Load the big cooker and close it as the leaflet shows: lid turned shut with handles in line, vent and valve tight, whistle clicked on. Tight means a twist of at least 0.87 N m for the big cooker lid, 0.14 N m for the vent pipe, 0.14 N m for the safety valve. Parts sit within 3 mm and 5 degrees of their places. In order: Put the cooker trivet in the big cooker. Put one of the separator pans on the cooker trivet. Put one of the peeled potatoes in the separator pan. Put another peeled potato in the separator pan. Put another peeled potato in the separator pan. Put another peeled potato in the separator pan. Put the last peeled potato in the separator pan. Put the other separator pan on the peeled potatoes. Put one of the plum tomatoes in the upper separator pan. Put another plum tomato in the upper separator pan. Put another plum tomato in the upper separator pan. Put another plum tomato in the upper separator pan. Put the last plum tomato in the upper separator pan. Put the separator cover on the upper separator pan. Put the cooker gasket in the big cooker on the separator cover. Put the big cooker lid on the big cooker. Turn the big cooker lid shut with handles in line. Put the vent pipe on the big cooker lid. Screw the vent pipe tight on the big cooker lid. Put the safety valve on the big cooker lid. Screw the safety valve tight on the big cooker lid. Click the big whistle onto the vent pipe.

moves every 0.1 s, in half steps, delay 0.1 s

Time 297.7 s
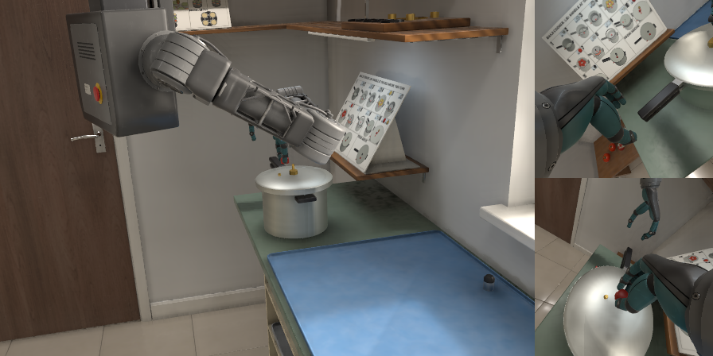C519 R506622648502600500484500599017t515530625i524561625m505563625r490543556e525579535 L492621713500600500400500496060t515491624i521416625m504416625r488415621e380558705

R487532514500488500500
R496514505
hold
hold
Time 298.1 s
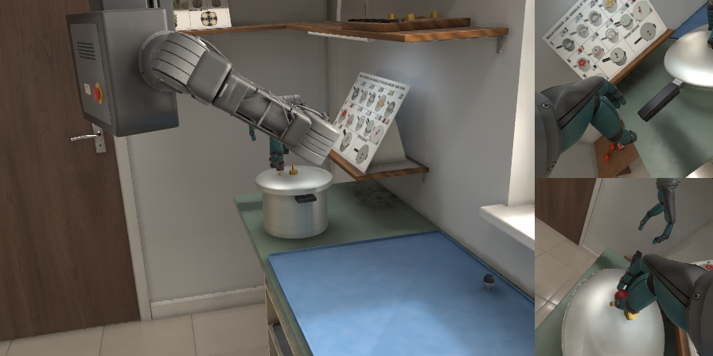C519 R505627650502600500478500598017t515530625i524561625m505563625r490543556e524580537 L492621713500600500400500496060t515491624i521416625m504416625r488415622e380558705

R498498488501500502500e506496485
R495498475e509496474
R497504479501502502500
R498510492
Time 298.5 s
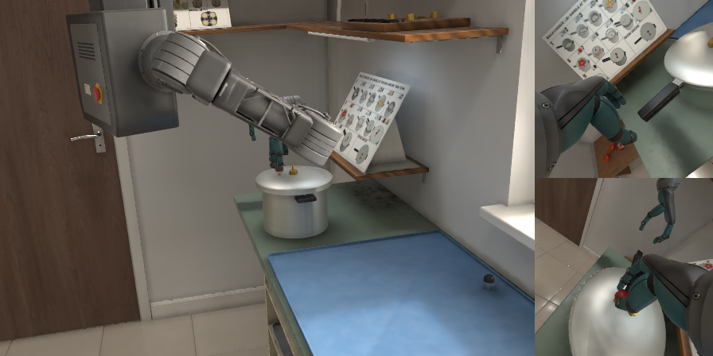C519 R504627646501600501479500598017t515530625i524561625m505563625r490543556e525580533 L492621713500600500400500496060t515491624i521416625m504416625r488415622e380558705

R499514498
R502514499
R502510499
hold
